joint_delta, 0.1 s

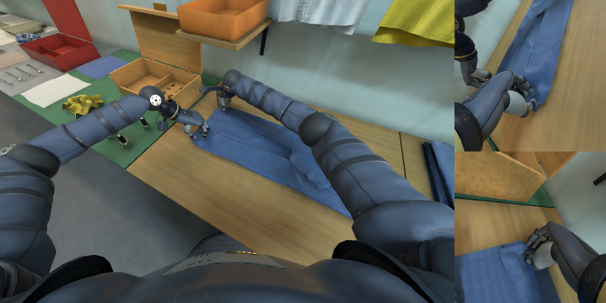R joints 73 9 -72 59 46 -63 38, 712 -9 817, 0 0 -100, 98 22 0, 15, tips 16 35 122, 21 64 124, 4 67 124, -13 65 122, -28 67 109. L joints 69 41 -74 93 93 -60 -32, 540 99 816, 0 0 -100, -22 97 0, 12, tips 16 -38 121, 21 -64 124, 4 -66 124, -12 -65 122, -27 -67 110. Torso joints 590. Base. Head -3 54. Camera 121 -4 1292, 58 -3 -81, -5 -100 0

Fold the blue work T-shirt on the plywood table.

R498501499502498499502487t501508498i500495499m500497499r500498500l500497500 L499498498499497499502491t500495498i500505499m500502500r500501500l500501500 B500500500 E500500
